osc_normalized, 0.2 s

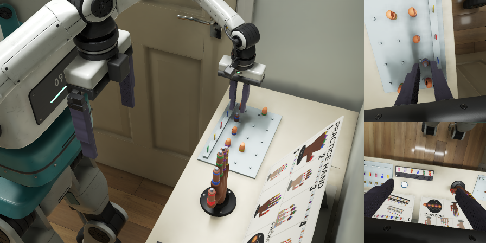R 360 -138 477, 0 0 -100, 0 100 0, 128. L 441 423 71, 0 0 -100, -100 -1 0, 23. Base. Camera 729 -650 1094, -29 65 -70, 92 40 -1

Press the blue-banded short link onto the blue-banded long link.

[0.000, 0.000, 0.000, 0.000, 0.000, 0.000, -1.00, 0.002, 0.007, -0.035, 0.000, 0.000, 0.000, 0.65, 0.000, 0.000, 0.000]
